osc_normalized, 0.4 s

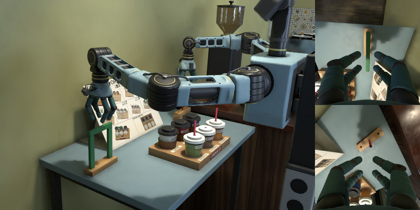R 559 -284 203, -1 1 -100, -57 -82 0, 22, tips 18 -19 131, 19 19 131, -19 19 131, -19 -19 131. L 555 390 207, 0 0 -100, 100 5 0, 28, tips 19 22 131, 19 -22 131, -19 -22 131, -19 22 131. Base. Camera -223 1230 612, 51 -81 -30, -84 -54 4

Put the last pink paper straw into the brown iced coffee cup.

[0.035, -0.059, -0.020, 0.000, 0.000, 0.000, 0.61, 0.000, 0.000, 0.000, 0.000, 0.000, 0.000, 0.000, 0.000, 0.000, 0.000, 0.000, 0.000, 0.001, -0.002, 0.001, 0.000, 0.000, 0.000, 0.50, 0.000, 0.000, 0.000, 0.000, 0.000, 0.000, 0.000, 0.000, 0.000, 0.000, 0.000, 0.000, 0.000, 0.000, 0.000]
